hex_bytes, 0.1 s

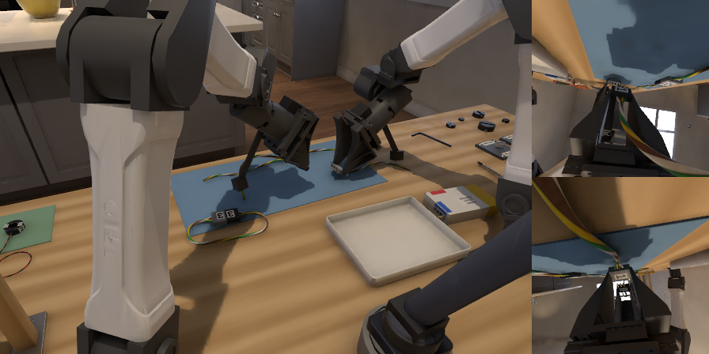R 168 401 636, -71 62 -33, 44 3 -90, 31. L 70 362 597, 70 61 37, -48 1 88, 31. Camera 425, 0 56 83, 100 0 0

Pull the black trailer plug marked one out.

7FC7FE801800800800B867DC7E97F681D7D681BB84
